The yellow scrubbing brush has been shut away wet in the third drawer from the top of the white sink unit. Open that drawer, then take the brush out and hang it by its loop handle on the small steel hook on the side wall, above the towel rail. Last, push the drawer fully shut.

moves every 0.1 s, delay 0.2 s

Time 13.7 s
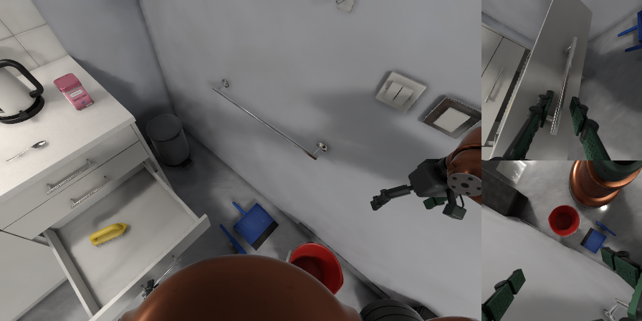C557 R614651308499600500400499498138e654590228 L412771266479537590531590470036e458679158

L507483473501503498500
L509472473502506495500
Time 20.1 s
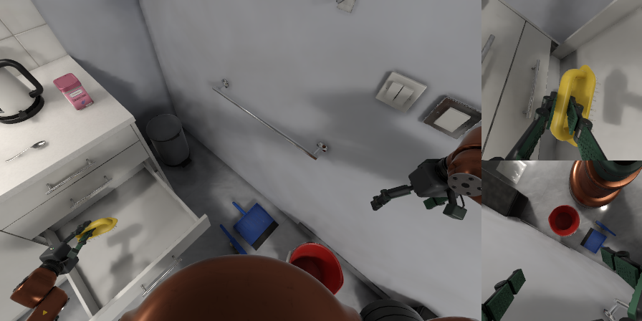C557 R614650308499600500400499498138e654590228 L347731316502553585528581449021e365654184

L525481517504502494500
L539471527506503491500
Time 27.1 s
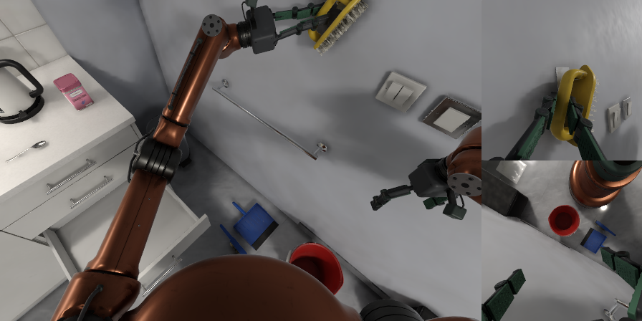C557 R614651308499600500400499498138e654590228 L553572406597481511518536408021e449622327

L499499499
hold
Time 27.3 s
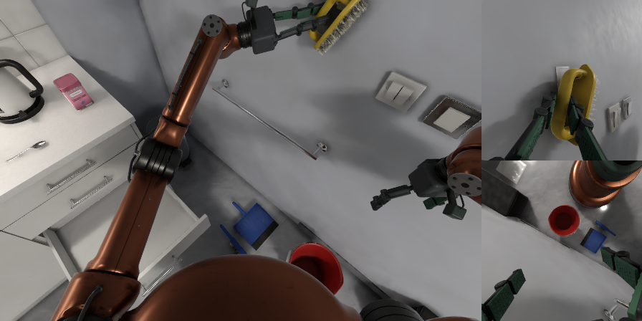C557 R614651308499600500400499498138e654590228 L553572406597481511518536408027e449622327

hold
L493501499
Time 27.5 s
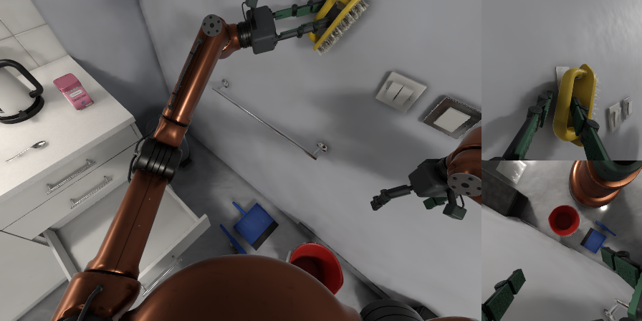C557 R614651308499600500400499498138e654590228 L553572406597481511518536408037e449622327

L482503498
L470505495
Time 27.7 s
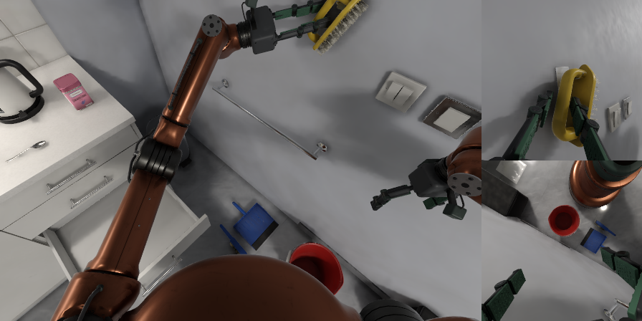C557 R614651308499600500400499498138e654590228 L553572406597481511518536408037e449622327

L460507493
L456511485500501501500
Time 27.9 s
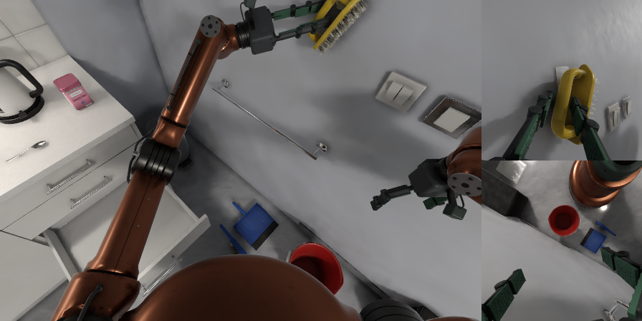C557 R613651308499600500400499498138e654590228 L551573406597481511518536408037e448623327

L455517475500503504500e452525493
L462530469501505509496e454521492
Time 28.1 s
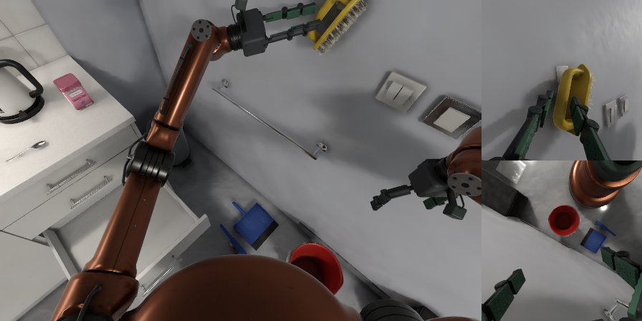C557 R614651308499600500400499498138e654590228 L545574405597481512518536409037e443627327

L475546471503508514500e466513493
L487560475504511519494
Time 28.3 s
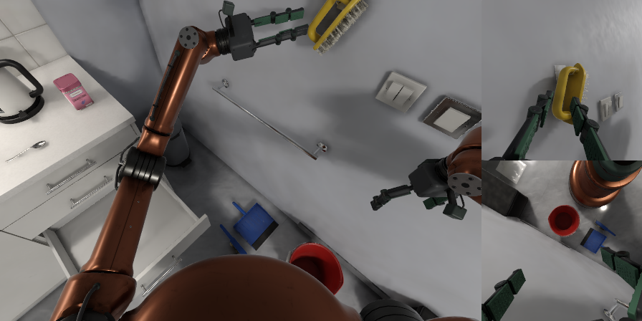C557 R614651308499600500400499498138e654590228 L537576402598482511517536408037e435631325

L494567478504513521500
L495570479504513522500
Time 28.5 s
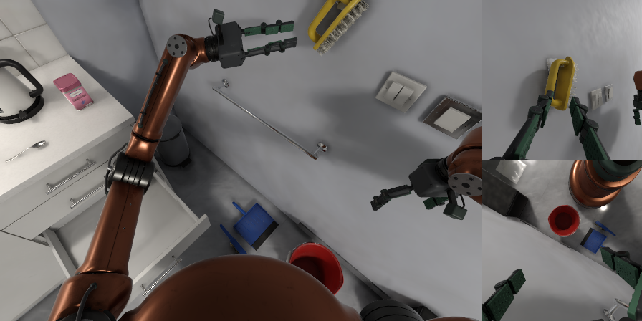C557 R614650308499600500400499498138e654590228 L532582397599489508512538408033e428635324

L493569478504513522497
L492567477504513522495
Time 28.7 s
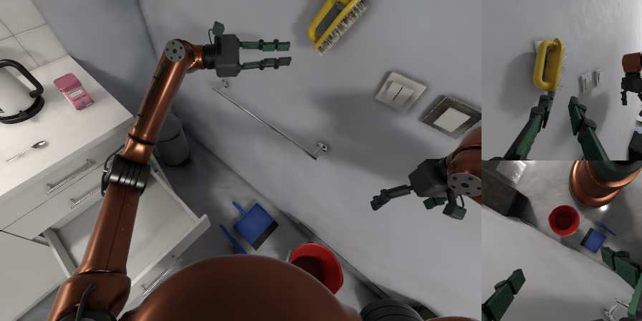C557 R614651308499600500400499498138e654590228 L531594393600501501501541409031e425635323

L491566477504512522500
L490566477504512522497
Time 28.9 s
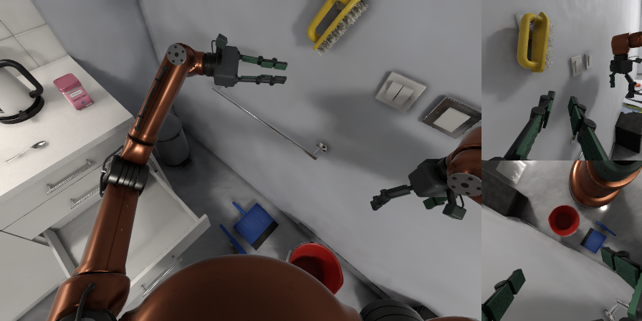C557 R614651308499600500400499498138e654590228 L530606389599513494489543410028e424636323

L489566476504513522500
L487564476505513522500
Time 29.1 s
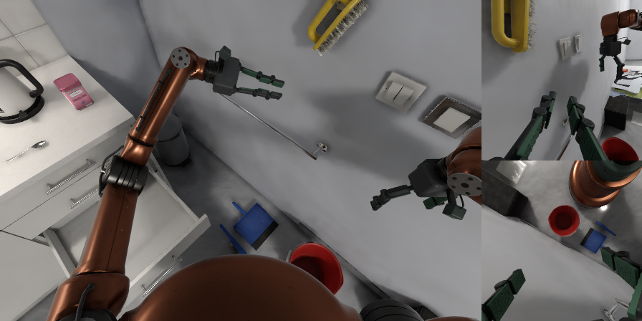C557 R614651308499600500400499498138e654590228 L528617385596525487477543413026e423636323

L487563475505513522500
L485563474505513522495
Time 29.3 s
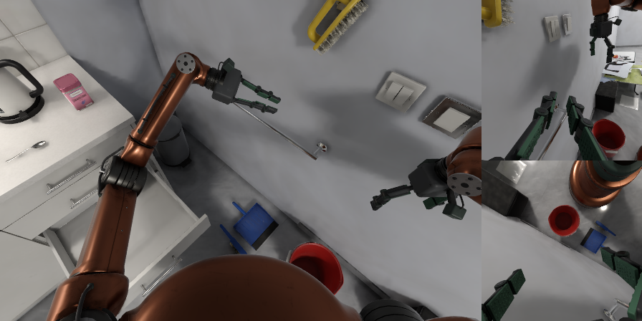C557 R614651308499600500400499498138e654590228 L526628381591537482466541415023e422636323

L484562474505513522500e497499500
L482562474505513522496
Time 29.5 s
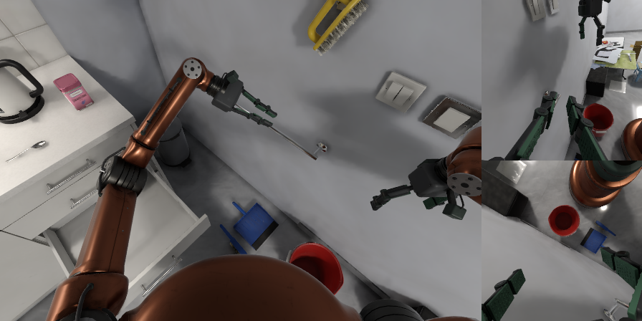C557 R614651308499600500400499498138e654590228 L524639377584549476455539420023e422637322

L481561473505513521500
L481560472505513521497
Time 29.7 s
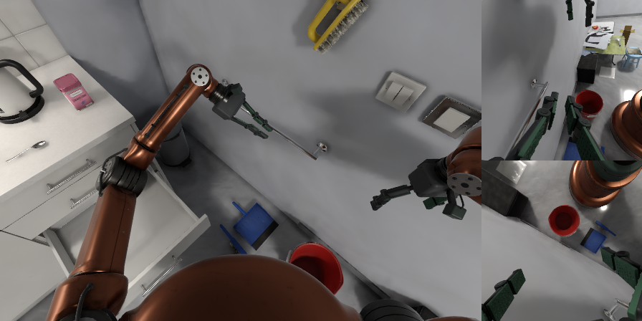C557 R614651308499600500400499498138e654590228 L522650373575560472444535425018e422637322

L479559471505514521500
L478558470505514521500
